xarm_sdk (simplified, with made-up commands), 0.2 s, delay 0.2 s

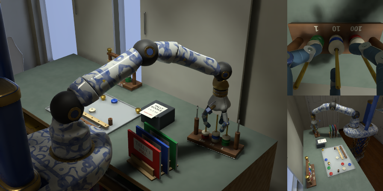R 631 -227 108, 1 1 -100, 38 93 1, 52, tips 0 -33 146, 30 17 146, -29 17 147. Base. Camera -578 -989 1029, 62 61 -49, 70 -72 -1
arm.set_servo_cartesian([630.9, -226.7, 108.1, 179.4, 0.3, 157.9])
arm.set_gripper_position(309)
arm.move_thumb(0.0, -33.2, 146.2)
arm.move_index(29.7, 17.4, 146.4)
arm.move_middle(-29.4, 16.9, 146.9)
base.move(0.0, 0.0, 0.0)

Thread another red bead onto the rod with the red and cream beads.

arm.set_servo_cartesian([628.3, -219.6, 197.2, 179.4, 0.2, 158.0])
arm.set_gripper_position(329)
arm.move_thumb(0.0, -34.5, 146.1)
arm.move_index(31.2, 18.1, 146.4)
arm.move_middle(-31.0, 17.6, 146.8)
base.move(0.0, 0.1, 0.0)
